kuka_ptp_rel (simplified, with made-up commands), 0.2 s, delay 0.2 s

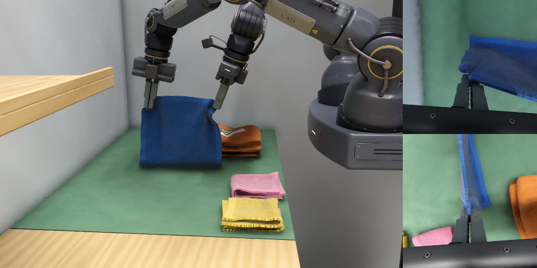R joints -2 43 39 118 100 -56 -79, 425 -41 980, 35 -5 -93, -13 -99 0, 3. L joints -15 66 24 59 -51 64 -40, 619 -43 982, 21 -1 -98, -98 -2 -21, 3. Torso joints 584. Base. Camera 336 1107 1192, 11 -96 -25, -99 -11 -2

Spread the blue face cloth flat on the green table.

R: PTP_REL {A1 -2.52, A2 4.35, A3 -1.04, A4 -2.74, A5 -0.96, A6 -0.33, A7 1.55}
R: GRIP(0.0)
L: PTP_REL {A1 3.59, A2 -0.54, A3 0.75, A4 3.34, A5 -1.93, A6 -3.11, A7 -0.26}
L: GRIP(0.0)
